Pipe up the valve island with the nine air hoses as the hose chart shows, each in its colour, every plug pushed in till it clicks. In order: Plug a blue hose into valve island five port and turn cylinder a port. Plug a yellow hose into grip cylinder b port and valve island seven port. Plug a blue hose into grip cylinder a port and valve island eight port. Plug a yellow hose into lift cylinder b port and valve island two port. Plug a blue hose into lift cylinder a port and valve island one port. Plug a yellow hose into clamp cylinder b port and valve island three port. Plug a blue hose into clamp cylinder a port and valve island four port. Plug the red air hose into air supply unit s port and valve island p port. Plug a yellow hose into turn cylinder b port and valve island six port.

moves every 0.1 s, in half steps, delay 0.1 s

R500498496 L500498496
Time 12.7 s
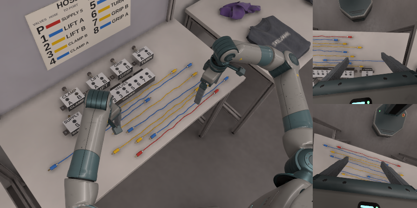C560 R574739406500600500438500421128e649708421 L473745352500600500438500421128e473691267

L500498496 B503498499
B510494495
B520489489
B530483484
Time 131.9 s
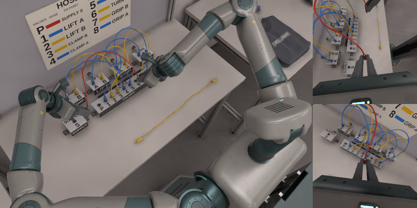C560 R501744422458583537549487586013e591666451 L452745380546583533576483437013e439696274

R357506461507520538500 L431530535540494497500
R359518467505516532500 L429544531534496499500
R365536471503512526500e393566440 L431560525528496499500
R380564478504508518500e403576444 L442576519518496500500
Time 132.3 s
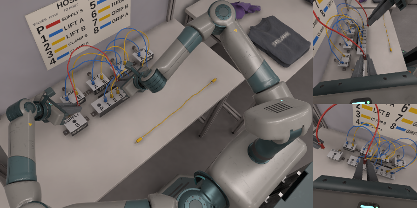C560 R475746415447572545562497578013e568674439 L439750386546571553578496437013e438706270

R400588482e415582448 L454588515510498500500
R428606487502502506500 L470594509
R452614491 L482594506
R474608495 L492584502
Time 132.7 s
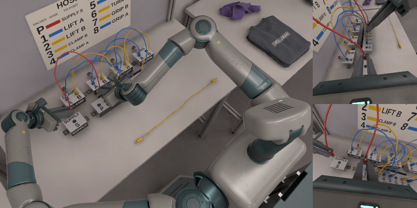C560 R460757412445568548565499576013e559683433 L432762388546567558578499438013e438712272

R490596498 L498570500
R500574498e484552492 L502554500
R504554498 L502538500
R504532500 L504524500
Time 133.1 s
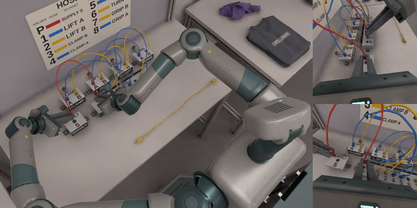C560 R457773412444568548565500576013e554695431 L431774389546567558579500438013e439718274

R504518500
L504504498
hold
hold
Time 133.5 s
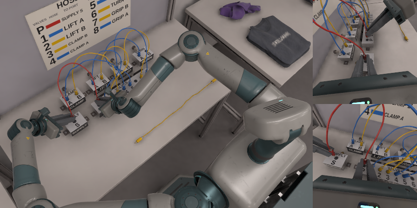C560 R457778412444568548565500576013e554698431 L431778389546568558579500438013e439719274

hold
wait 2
R504498500 L504496502
R506498502 L506496502
hold
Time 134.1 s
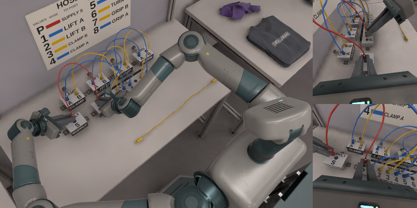C560 R457778412444568548565500576013e554698431 L431778388546568558579500438013e439720274

hold
L504496500
hold
hold
R504504500502502504500 L502504500502500500500
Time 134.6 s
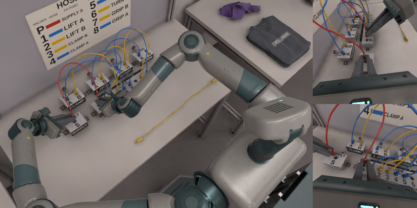C560 R457778412444568548565500576013e554698431 L431778389546568558579500438013e439719274

R504510500502502506500 L502514500504500500500
R504516498 L502520500
R502518500 L502520500
R502518500 L502516500502500500500
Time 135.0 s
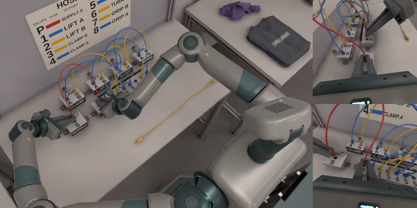C560 R457780412443566549565501576013e554700431 L431780389546567559579500438013e439721274

R502516500 L502516500e500506512
R504518500 L504518500
R504520498 L504520500
R504526500 L504524500
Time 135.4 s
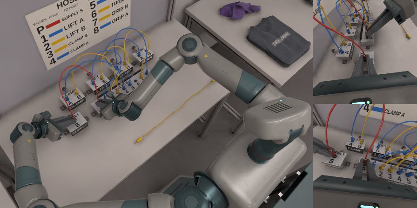C560 R457782412443566549565501576013e553702431 L431783389546566559579501438013e439722275

R504532500 L504532500
R504538500 L504538500
R504542500 L504542500
R502542502
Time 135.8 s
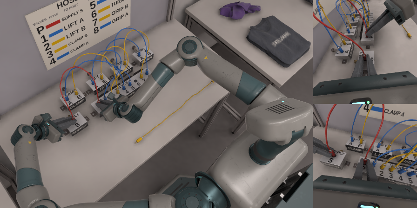C560 R457785412441564550565501576013e553706431 L431786389546565561579502438013e440724275

L504532500
hold
hold
R504520500 L504520500
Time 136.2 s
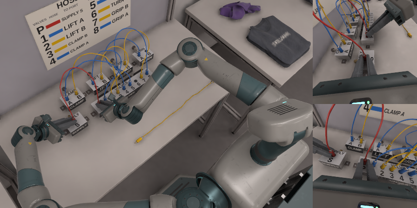C560 R457785412441563550565501576013e553706430 L431786389546564561579502438013e440725276

R504508500e500488500 L504508500e500500502
R504502500 L504500500e498490502
R504496500 L504496500
L504494500
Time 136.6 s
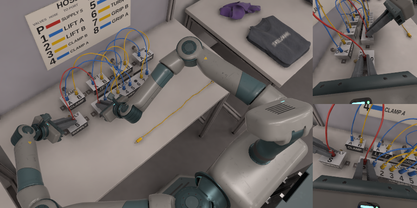C560 R457785412442565549565501576013e553704430 L431786389547565560578500438013e440724276

hold
hold
hold
hold
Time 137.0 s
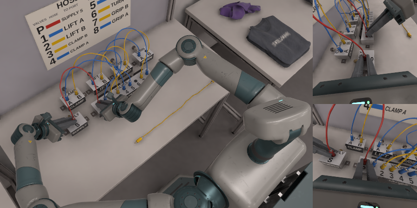C560 R457785412442566549565501576013e553704431 L431786389546566559579500438013e439723275

R504496500500500500511 L504494500500500500511
hold
R506494498 L502496498
R514486490 L496490492
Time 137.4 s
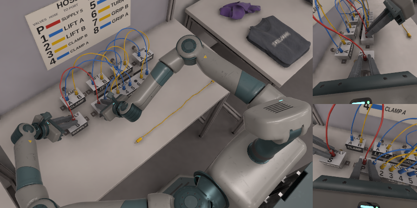C560 R457785412443566549565501576024e553704431 L431785389546566559579500438024e439723275

R524472482 L488480482
R539446469 L481460470
R551422459500500498500e508440502 L475442459
R557396453500496494500 L471426455498500502500
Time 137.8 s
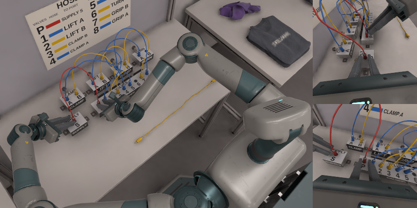C560 R461780409442566549565501576024e554701431 L429782386546566559579500438024e439722273

R559380453500494488500 L469414453494500506500
R561370459500488482500 L467406455490500510500
R567370465500484476500e536386505 L471402459486502514500e496436494
R580380482501480468500 L475400461480502518500
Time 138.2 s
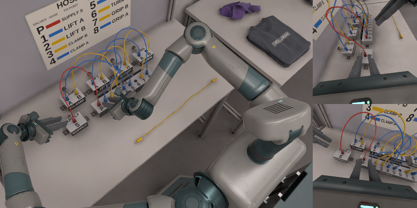C560 R469762402445569546562497579024e557687432 L423769379544569557579501438024e439716269

R596396500501476462500 L485400464476504522500
R612422520501474458500 L503404466471504525500
R619446536501472456500 L523410470469504527500
R623468548501472454500 L548424477469502529500
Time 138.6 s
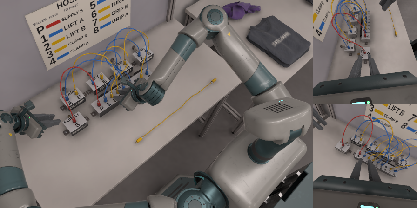C560 R484746402453579541550485586024e566670436 L421754373536581547577502437024e439705268

R623482554499470454500e593466550 L570440481469502529500
R623492558499470454500 L586460488469504529500
R623496560499472454500 L594476494469504527500
R623498560501472454500 L598486498469504527500
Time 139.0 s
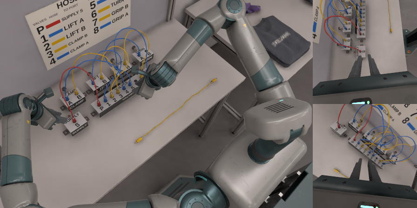C560 R505744412470589534528474592024e585663446 L433744371521593530576503435024e439693269

R623500562501472454500 L600492500469504527500e503450554
R623502562501472454500 L602496500469504527500
R623504560501472454500 L602496500469504527500
R623508560501472456500e569502527 L602500502469504527500
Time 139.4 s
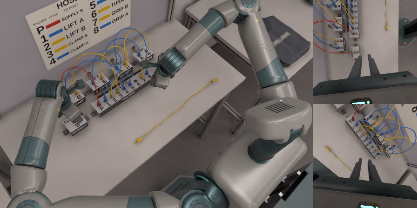C560 R523744422487594531506469595024e598663452 L448744371507599514574504433024e440686277

R621512560501472456500e566504525 L602502502469504527500
R621520560501472456500e560510523 L600508502469502527500
R621526560501470454500e554516523 L600514502469502527500
R619534558501472454500e546524523 L598522502469502527500
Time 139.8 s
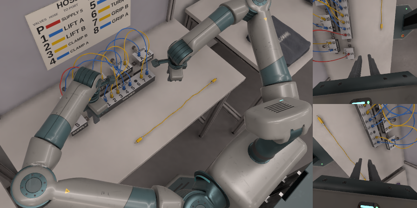C560 R539746430502595531487470594024e606663455 L462745371494600499573504431024e441680288

R615540558501472454500e538528521 L596530502469504527500
R613546556501472454500e534532521 L592538502469504527500
R613550556501472454500e530532519 L590544500469504527500
R611552556501472456500 L586552500469504527500
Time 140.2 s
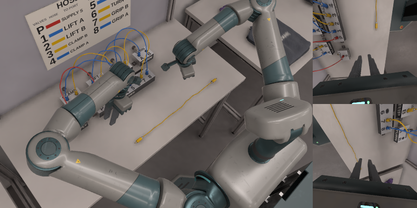C560 R559754441522592534463476590024e615668459 L478751372477596481571503429024e448674314

R611554554501472456500 L582558500469504527500e573490651
R611554554501470456500 L578566502469504527500e589490656
R615556556503470456500 L574570501469502527500
R617558558503474458500 L572576499471502527500
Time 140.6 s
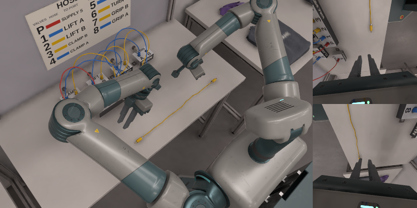C560 R577763450537584539445487582024e620674462 L491761372463586466569501428024e461673338

R621562560503476462500 L570582499476502524500
R619566558501482470500e560546517 L568588499480504520500
R615572556500484478500 L562590499486502514500
R597576546500490486500 L552588497492502510500
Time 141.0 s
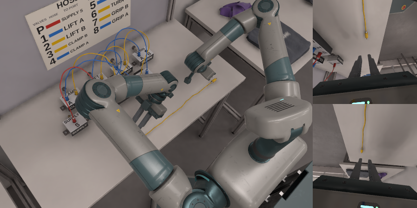C560 R595773460547576544434497575024e629681465 L501774373453576456568500427024e474682357

R577578536 L538580497
R550570521 L522564496
R526556511502498498500 L510548496500500500500
R510536502 L504530496
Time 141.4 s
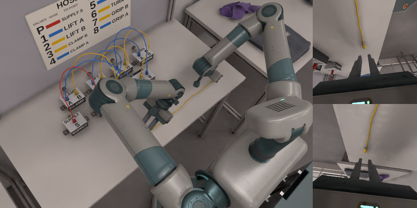C560 R605784465549575545432500574024e636687467 L506784373450574455568500426024e478690363

L502516498
R502508498500500500500
hold
hold
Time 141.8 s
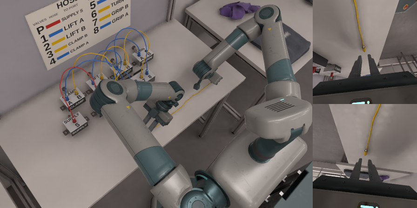C560 R606788465549574546432500573024e636691467 L506788373451574455568500426024e479693364

hold
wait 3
R498496496 L498500496
R496496494 L496500494
hold
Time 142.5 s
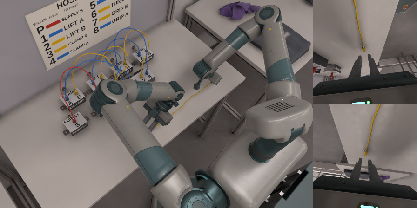C560 R606788465549574546432500573024e635691467 L506788373451574455568500426024e478693364

hold
hold
hold
R500510498500502500500 L500510498
R500524496500504500500 L500524498
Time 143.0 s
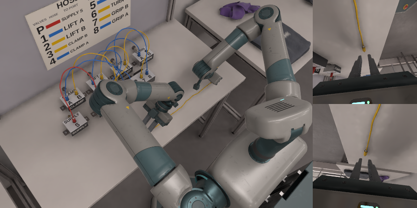C560 R605788465549574546432500573024e635691467 L506788372451574455568500426024e478693364

R498538496500506500500 L500540498e506526508
R498546496500506500500 L500548498
R498544496 L502544498
R500536496 L504536498
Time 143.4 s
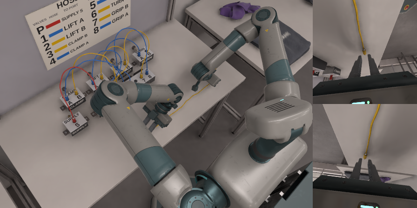C560 R605793464550574544434500575024e633694468 L506793373451574455568500427024e479697365

R500522496e482512500 L502522498
Re488502500
hold
R498498498500500500476 L500502498500500498476
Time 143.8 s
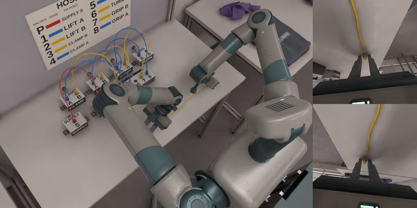C560 R605798464551574544435500576024e631697468 L506798373451574455568500426024e480700366

R500498498 L500500498
hold
hold
hold
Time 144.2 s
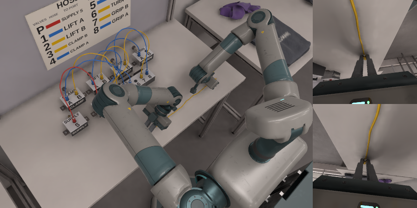C560 R605798464551574544435500576013e630697468 L506798373451574454568499426013e480700366

hold
R496480494 L504484500
R492460490 L506468502
R488430486500500502500 L510440506502498500500
R486406484498502504500 L510420506506496500500
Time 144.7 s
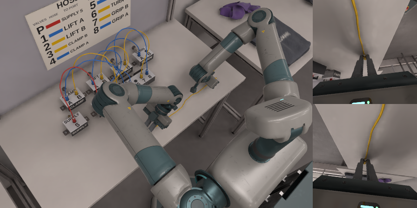C560 R605795464550574544435500576013e631696468 L507795373451575455568499426013e480699366

R488382486492502508500 L508400506512492498500
R490368488488504512500 L506388502520486496500
R492364490480506518500e592420478 L504382500526480497500
R492364490476508520500 L504384498532476495500
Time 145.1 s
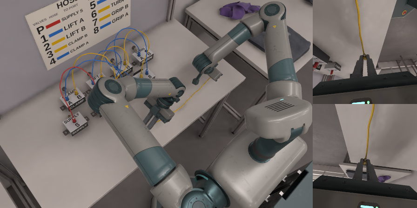C560 R603777462547579540435500576013e637686466 L508780375454578458571504430013e478689363

R492370490472510521500 L504390498536472493500
R490378490468510523500 L504394502538470493500
R484382494468512523500 L504398504540470491500e466416419
R476386500466512523500 L504400506540470491500
